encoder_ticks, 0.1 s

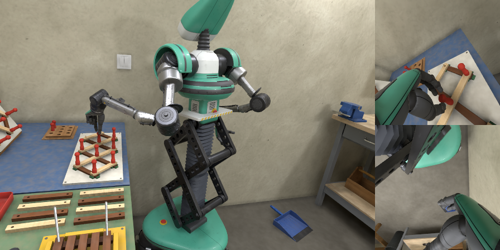R joints -55 10 0 132 0 -109 0, -55 -261 -18, -94 -18 -28, 29 -4 -95, 96, tips 15 -12 123, 21 106 124, 4 106 125, -13 107 122, -28 104 102. L joints -43 24 52 126 71 -69 -38, 251 457 98, 2 1 -100, -97 26 -2, 21, tips 15 -29 125, 24 -65 125, 6 -65 125, -10 -41 63, -22 -40 56. Torso joints 316. Base. Camera -808 957 557, 64 -69 -34, -71 -70 9
1420,2167,2046,3547,2048,804,2047,96,15,-12,123,21,106,124,4,106,125,-13,107,122,-28,104,102,1554,2322,2641,3481,2859,1259,1620,21,15,-29,125,24,-65,125,6,-65,125,-10,-41,63,-22,-40,56,316,0,0,2048

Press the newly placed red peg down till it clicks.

1420,2167,2045,3547,2048,804,2047,96,15,-12,123,21,106,124,4,106,125,-13,107,122,-28,104,102,1554,2328,2653,3491,2865,1247,1632,10,14,-35,125,24,-60,125,6,-60,125,-10,-40,66,-21,-39,59,316,0,0,2048
